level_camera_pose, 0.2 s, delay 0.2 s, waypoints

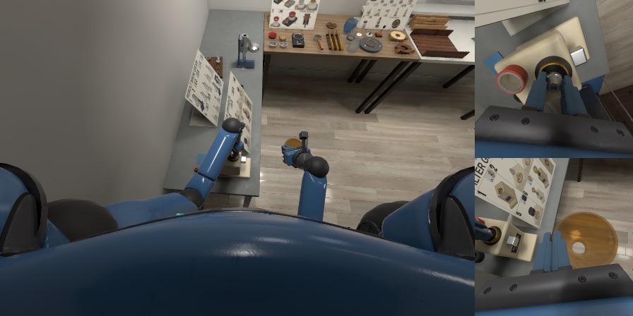R 212 679 358, -19 71 68, 97 0 26, 4. L -20 782 389, 0 100 0, 77 0 -64, 26. Base. Camera 988, 0 91 42, 100 0 0
R553670340481571568597500526004 L495695347500600500577500436026 B500500500

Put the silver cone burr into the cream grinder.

L495698347500600501577500436021
